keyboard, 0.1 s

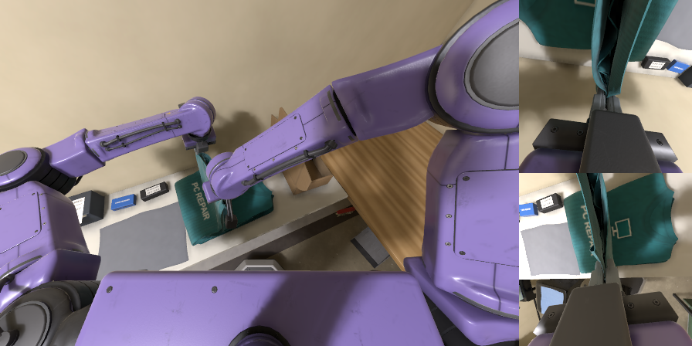R -122 488 226, -30 93 23, 88 17 45, 8. L -218 488 405, -30 93 23, -88 -17 -45, 7. Base. Head 0 58. Camera 719, 0 85 53, 100 0 0

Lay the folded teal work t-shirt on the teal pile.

R> d3 f1 w1 q1 x1 L> d3 f1 w1 x3
